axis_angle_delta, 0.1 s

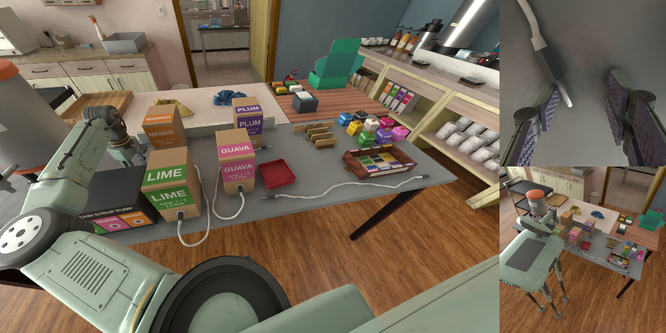R 810 252 819, 1 0 -100, -88 48 0, 46. Base. Camera 231 -26 1338, 64 -22 -74, -32 -95 0

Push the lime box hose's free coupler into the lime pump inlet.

position: -2.3 0.4 0.0; rotation: 0.10 -0.04 0.99 9.1
base: 0.0 0.0 0.0
